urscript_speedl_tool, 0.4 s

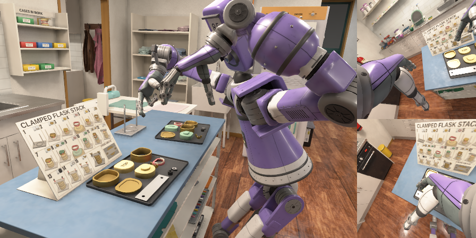R -76 202 878, 41 59 -70, -80 59 4, 96, tips 15 -12 123, 23 106 124, 6 106 125, -10 40 66. L 31 129 623, 0 100 0, 100 0 -1, 96, tips 15 12 123, 21 -106 124, 4 -106 125, -13 -107 122. Base. Camera 536, 1 28 96, 100 -4 0

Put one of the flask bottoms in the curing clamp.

speedl(in_tool([0.172, 0.036, 0.009, 0.97, 1.44, 1.02]), a=5) # right
rq_move(0) # right
set_thumb([0.000, 0.000, 0.000]) # right
set_index([0.000, 0.000, 0.000]) # right
set_middle([0.000, 0.000, 0.000]) # right
set_ring([0.000, 0.000, 0.000]) # right
speedl(in_tool([0.000, 0.000, 0.000, 0.00, 0.00, 0.00]), a=5) # left
rq_move(0) # left
set_thumb([0.000, 0.000, 0.000]) # left
set_index([0.000, 0.000, 0.000]) # left
set_middle([0.000, 0.000, 0.000]) # left
set_ring([0.000, 0.000, 0.000]) # left
set_base([0.000, 0.000, 0.000])
